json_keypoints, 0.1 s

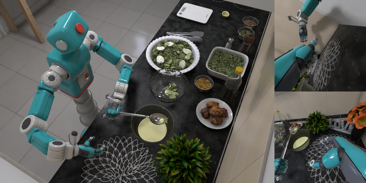R 385 -286 1100, 0 86 -50, 97 -13 -23, 41, tips 10 6 82, 14 56 82, 3 56 82, -8 56 81, -18 58 72. L 335 -137 979, 18 -51 -84, -7 84 -53, 0, tips 36 -66 51, 15 -31 37, 3 -30 35, -8 -28 32, -20 -28 31. Camera 719 -502 1936, -31 49 -82, 88 48 -4
{"right": {"points": [384.7, -389.5, 1160.6, 355.4, -281.7, 1107.3, 414.2, -289.7, 1093.5], "thumb": [9.9, 5.6, 82.0], "index": [13.8, 56.3, 82.3], "middle": [2.7, 56.4, 82.4], "ring": [-8.3, 56.2, 80.6], "little": [-17.9, 58.1, 72.3]}, "left": {"points": [312.4, -75.3, 1079.8, 333.8, -128.3, 973.9, 335.3, -145.2, 984.5], "thumb": [35.7, -66.3, 51.5], "index": [15.2, -31.3, 37.4], "middle": [3.2, -30.0, 35.3], "ring": [-8.4, -28.3, 31.5], "little": [-19.5, -27.8, 30.8]}}

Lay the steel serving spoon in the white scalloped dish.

{"right": {"points": [384.5, -389.4, 1160.7, 355.0, -281.6, 1107.4, 414.2, -289.7, 1093.6], "thumb": [9.9, 5.1, 81.8], "index": [14.1, 55.5, 82.7], "ring": [-8.1, 56.1, 80.6]}, "left": {"points": [312.1, -75.4, 1080.0, 333.9, -128.2, 974.0, 335.4, -145.1, 984.7], "thumb": [35.6, -66.4, 51.4], "index": [15.4, -33.9, 36.2], "middle": [3.2, -32.7, 34.2], "ring": [-8.6, -30.9, 30.1], "little": [-19.7, -29.4, 29.6]}}
